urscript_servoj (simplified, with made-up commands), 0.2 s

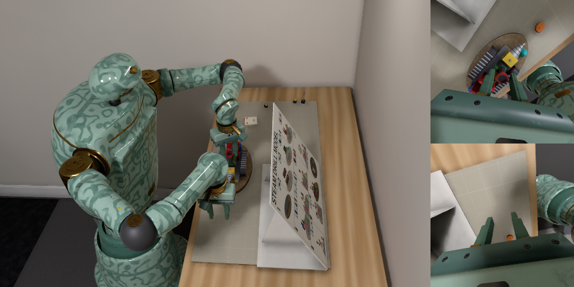R joints 106 36 -92 111 -122 108 -60, 472 -135 93, 0 -1 -100, -99 -17 0, 38. L joints 99 35 -80 118 134 -122 -105, 435 121 116, 0 0 -100, -76 -65 0, 32. Torso joints 233. Base. Camera 835 -980 1152, -29 71 -64, 95 30 -10
right: servoj([1.8580, 0.6361, -1.6144, 1.9375, -2.1293, 1.8882, -1.0469])
right: rq_move(166)
left: servoj([1.7356, 0.6192, -1.3915, 2.0641, 2.3378, -2.1326, -1.8284])
left: rq_move(180)
set_torso([0.233])
set_base([0.000, 0.000, 0.0000])

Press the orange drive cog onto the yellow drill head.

right: servoj([1.8574, 0.6338, -1.6141, 1.9378, -2.1294, 1.8884, -1.0445])
left: servoj([1.7387, 0.6180, -1.3916, 2.0610, 2.3427, -2.1346, -1.8300])
set_base([0.000, 0.000, 0.0001])
